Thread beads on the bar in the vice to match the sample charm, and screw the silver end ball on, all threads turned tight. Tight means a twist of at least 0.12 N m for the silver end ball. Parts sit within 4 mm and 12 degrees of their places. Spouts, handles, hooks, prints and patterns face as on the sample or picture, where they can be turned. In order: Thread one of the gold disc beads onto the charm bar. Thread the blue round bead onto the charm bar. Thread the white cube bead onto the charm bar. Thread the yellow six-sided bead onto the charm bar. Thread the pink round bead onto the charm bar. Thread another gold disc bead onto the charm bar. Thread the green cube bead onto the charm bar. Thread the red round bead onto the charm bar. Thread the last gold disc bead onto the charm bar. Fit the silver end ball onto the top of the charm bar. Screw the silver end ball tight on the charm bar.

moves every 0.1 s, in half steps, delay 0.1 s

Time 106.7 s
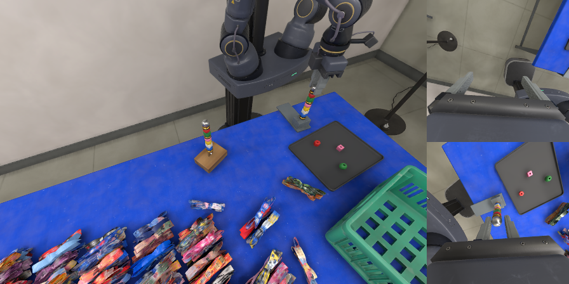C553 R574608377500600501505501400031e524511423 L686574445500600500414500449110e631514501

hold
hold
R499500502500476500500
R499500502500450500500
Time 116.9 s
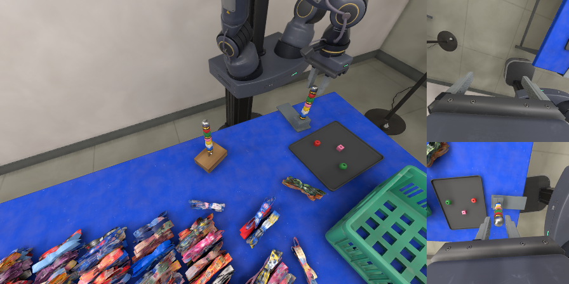C553 R574608377500600500444500583031e511514410 L686574445500600500414500449110e631514501

R497498501500396500500
R497500501500398500500
R497500501500396500500
R499498502500398500500
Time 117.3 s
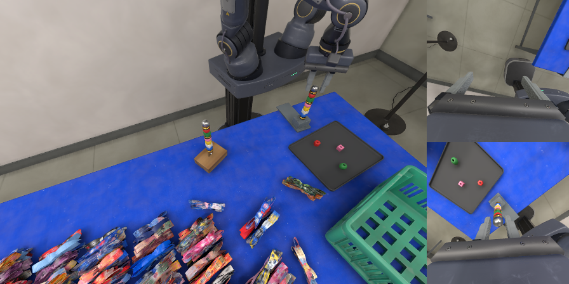C553 R573608377500600500402500520031e510515407 L686574445500600500414500449110e631514501

R499498502500396500500
R497500501501400498500
R497500501501418498500
R497498501500438500500
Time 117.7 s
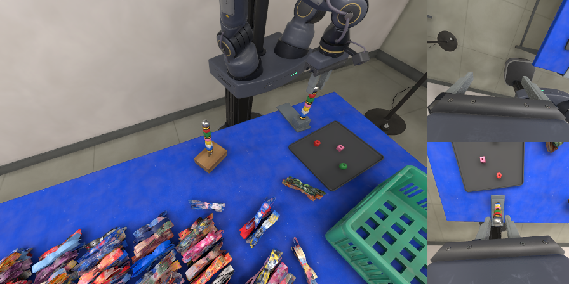C553 R574608377500600500414500448031e508517405 L686574445500600500414500449110e631514501

R499498502500466500500
hold
hold
R497500501500500500480
